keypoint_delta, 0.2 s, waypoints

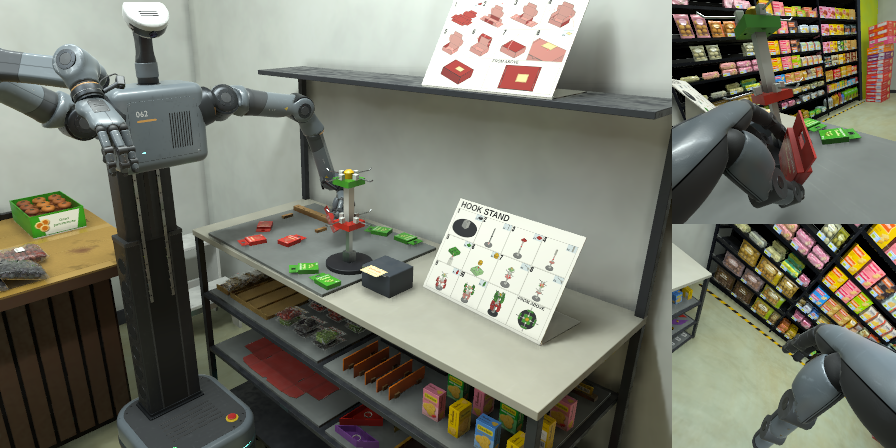R -464 286 1147, 0 100 0, 67 0 -74, 96, tips 17 -13 122, 29 106 123, 6 107 125, -18 107 121. L -13 698 1894, -34 78 -53, -36 41 84, 33, tips 15 -11 124, 26 -77 125, 6 -44 63, -14 -43 56. Base. Camera 806, 0 35 94, 100 1 0

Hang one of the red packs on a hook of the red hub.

R500500500 L560493479486486497488511523t501489499i499511498m500500500r500500501 B500500500
